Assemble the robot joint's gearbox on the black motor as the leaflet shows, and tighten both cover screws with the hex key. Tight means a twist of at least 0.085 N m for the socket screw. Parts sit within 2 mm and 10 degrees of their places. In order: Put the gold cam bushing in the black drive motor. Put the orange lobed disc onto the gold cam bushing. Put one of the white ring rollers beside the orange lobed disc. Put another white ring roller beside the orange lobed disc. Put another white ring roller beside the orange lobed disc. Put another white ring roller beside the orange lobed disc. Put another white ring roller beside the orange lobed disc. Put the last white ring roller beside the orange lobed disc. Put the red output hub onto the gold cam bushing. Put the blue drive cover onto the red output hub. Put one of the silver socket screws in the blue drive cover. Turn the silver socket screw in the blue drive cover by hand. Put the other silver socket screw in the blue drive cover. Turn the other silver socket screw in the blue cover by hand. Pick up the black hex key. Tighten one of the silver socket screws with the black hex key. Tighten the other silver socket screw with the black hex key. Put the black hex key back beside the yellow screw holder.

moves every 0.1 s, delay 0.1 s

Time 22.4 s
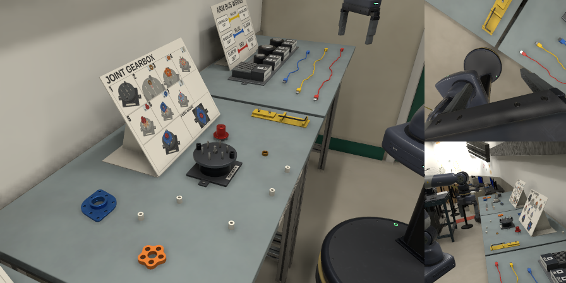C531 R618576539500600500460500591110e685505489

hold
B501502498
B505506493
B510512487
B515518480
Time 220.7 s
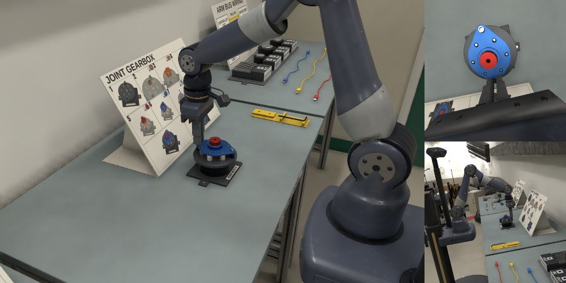C531 R494626462501600501462501407009e550516425

R500500499500474500500
R500499500500454500500
R501499500500446500500
R501500500500445500500
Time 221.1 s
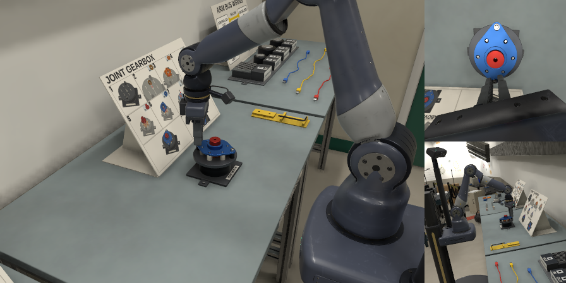C531 R493626462500600500509500400014e550516425

R501500500500444500500
R500500500500445500500
R501499500500444499500
R501499500500443499500
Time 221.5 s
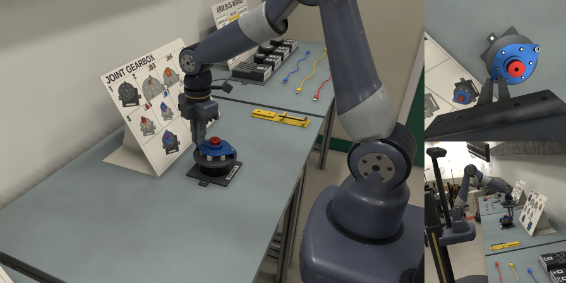C531 R493626462500600500580500440014e550516425

R501499500500445500500
R501500500500444500500
R501500500500445500500
R500500500500444500500
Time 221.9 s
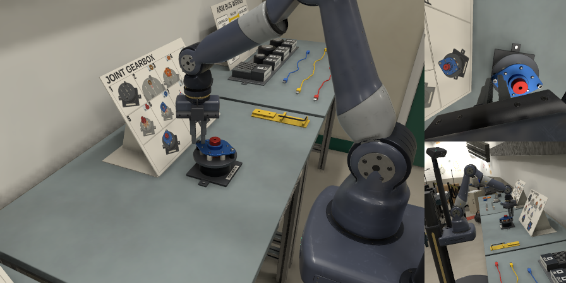C531 R493626462500600500600500509014e550516425

R500499500500445500500
R501499500500445499500
R501499500500444499500
R501500500500444500500
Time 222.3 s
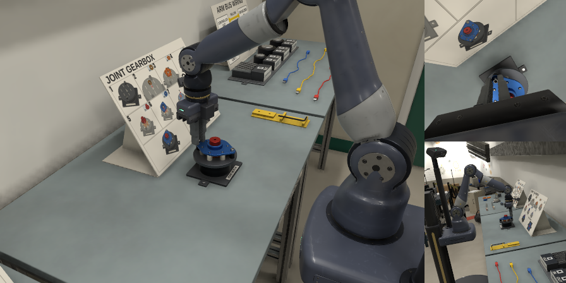C531 R493626462500600500550500586014e550516425

R501500500500445500500
R501499500500444500500
R500499500500444500500
R500499500500445500500
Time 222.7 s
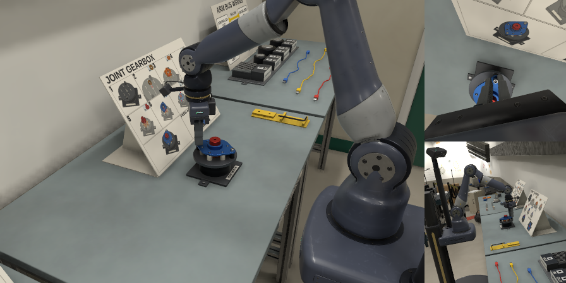C531 R493626462500600500469500595014e550516425

R501500500501445500500
R501500500501444500500
R501499500500445499500
R501499500500445499500
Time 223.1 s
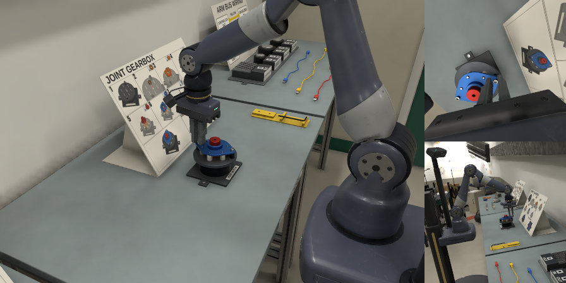C531 R493626462500600500413500550014e550516425

R501500500500444500500
R501500500500444500500
R500499500500444500500
R500499500500448500500
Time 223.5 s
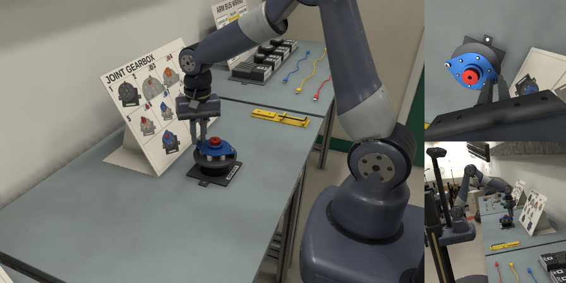C531 R493626462500600500405500469014e550516425

R501500500500468500500
R501500500500489500500
hold
hold
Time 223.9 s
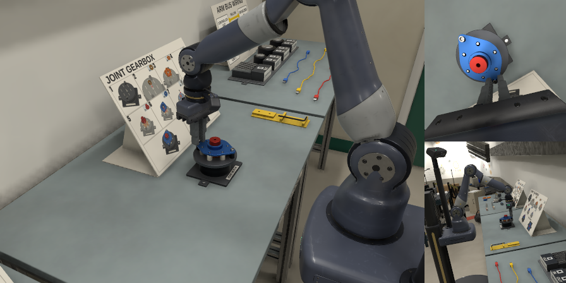C531 R493626462500600500432500427014e550516425

R501499500500503500493
R501499500500508500500
R501499500500526500500
R500499499500544501500
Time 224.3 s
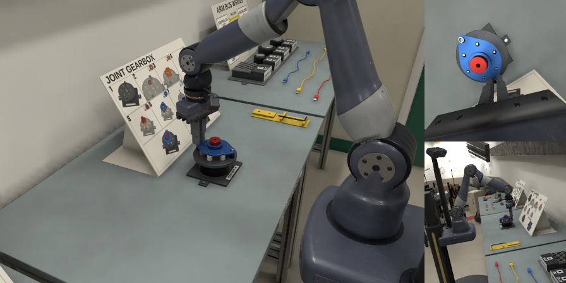C531 R493626462500600500428500431009e550516425

R500499499500554501500
R500500499500555500496
R501500499500555500500
R501500499500556501500
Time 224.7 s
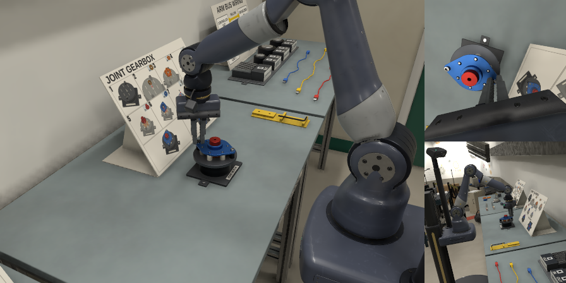C531 R493626462500600500400500498009e550516425

R501500499500555501500
R501500499499556500500
R501500499499557500500
R501500499500556501500
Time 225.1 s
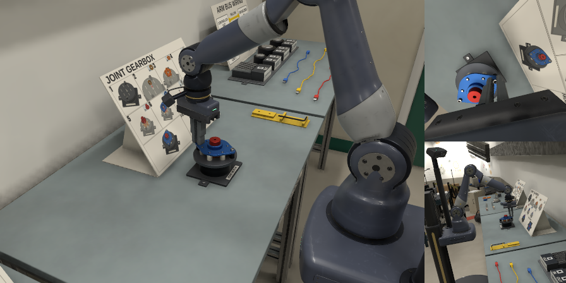C531 R493626462500600500432500573009e550516425

R501500499500555501500
R501500499499555500500
R501500499499555500500
R501500499500555501500
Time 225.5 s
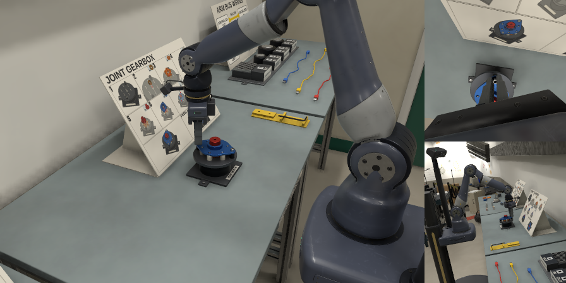C531 R493626462500600500509500600009e550516425

R501500499500556501500
R501500499500556501500
R501500499499555500500
R501500499499555501500
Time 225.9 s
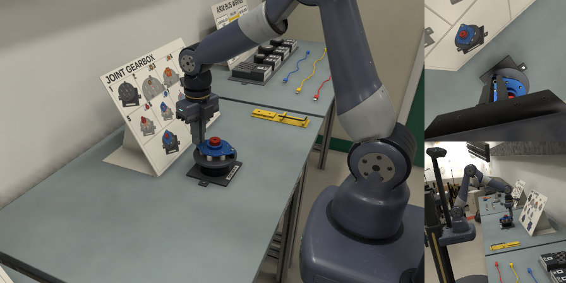C531 R493626462500600501580499560009e550516425

R501500499500556501500
R501500499500556500500
R501500498500556500500
R500500498500556501500
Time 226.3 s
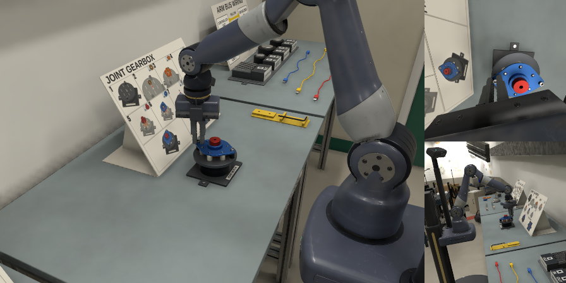C531 R493626462501600501598500480009e550516425

R500500499500556501500
R500500499500555501500
R500500499500555501500
R500500499500556501500
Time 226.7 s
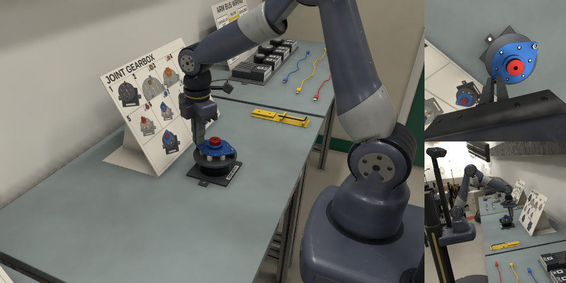C531 R493626462501600501551500414009e550516425

R500500499500556501500
R500500499500551501500
R500500499500533501500
hold
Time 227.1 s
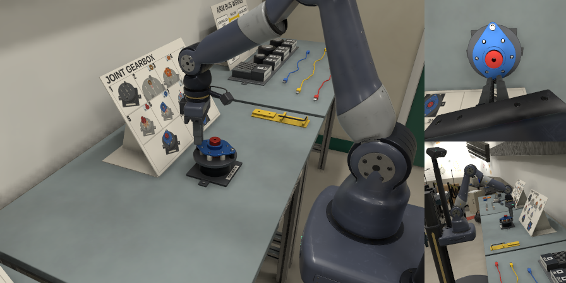C531 R493626462501600500472501404009e550516425

R500500499500502500500
hold
hold
R501500500500500500500
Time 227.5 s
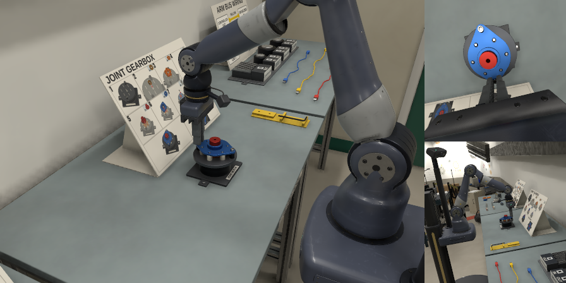C531 R493626462501600500461501408009e550516425

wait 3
R500500499500498500510
R500500499500493500505
R500500499500476500500
R501500500500460500500
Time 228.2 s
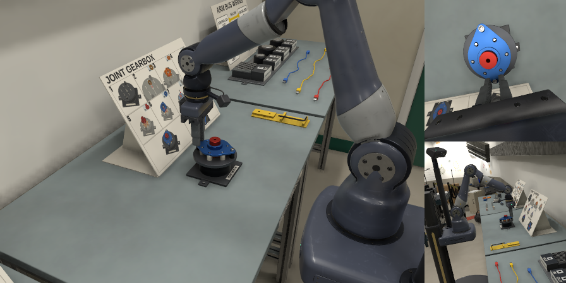C531 R493626462501600500470501405014e550516425

R502500500500452500500
R502500501500451500500
R501500501500451500500
R501500500500451499500
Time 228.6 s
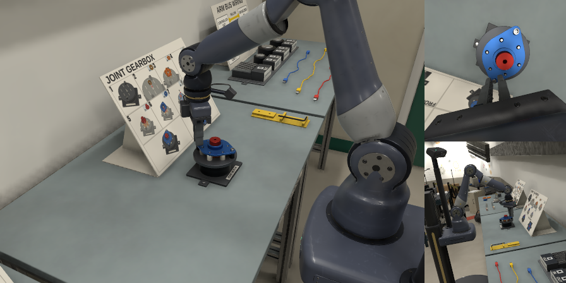C531 R493626462500600500539500408014e550516425

R501500500500450499500
R501500500500450500500
R501500500500452500500
R501500500500454500500
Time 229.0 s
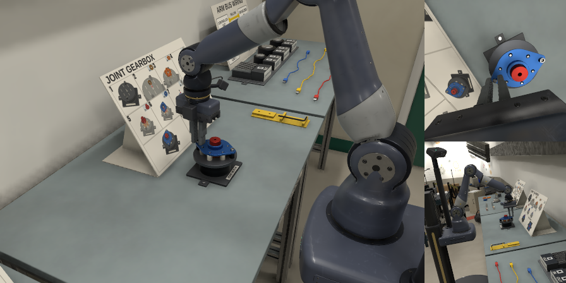C531 R493626462500600500587500450014e550516425

R500499500500472500500
R501499501500490500500
hold
hold
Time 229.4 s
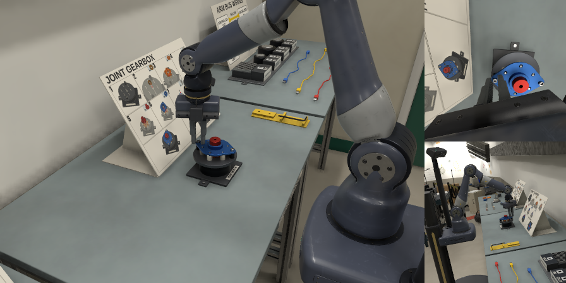C531 R493626462500600500600500493014e550516425

R500500499500502500493
R500500499500507500500
R501500500500523500500
R501500500500540500500
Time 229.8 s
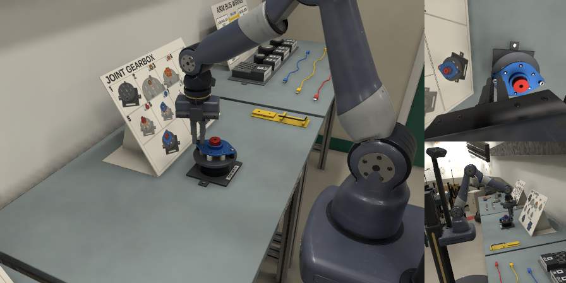C531 R493626462500600500599500484009e550516425

R501500500500548500500
R501500500500548500497
R501500500500549501500
R501500500500549501500
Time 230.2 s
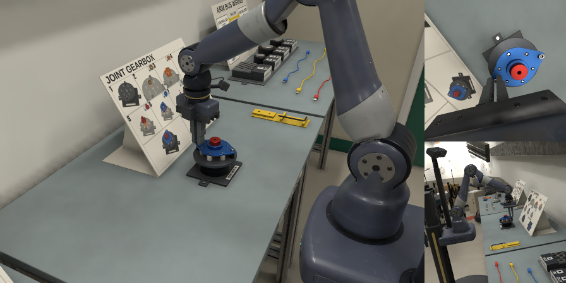C531 R493626462501600500564500424009e550516425

R501500500500549500500
R502500499500550500500
R502500499500549501500
R502500499500545500500
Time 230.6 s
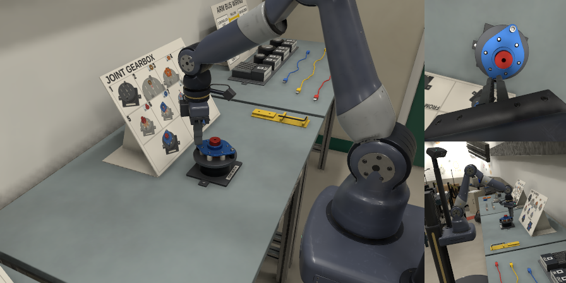C531 R493626462500600500504500400009e550516425

R502500499500529500500
hold
hold
hold
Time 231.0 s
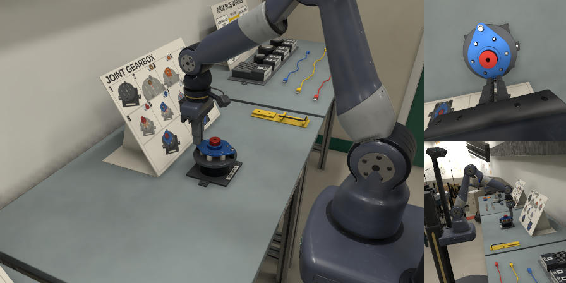C531 R493626462500600501462501408009e550516425

R501499500500500500500
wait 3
R501499500500500500513
hold
hold
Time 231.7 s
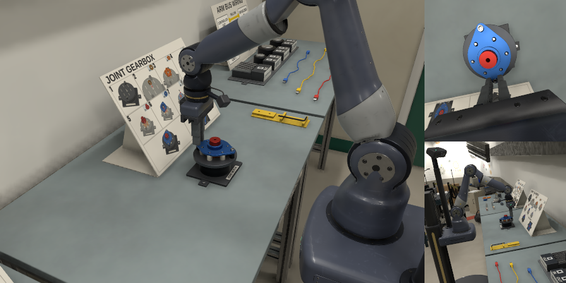C531 R493626462500600501462501408018e550516425

hold
R501497499
R501491499
R503486502
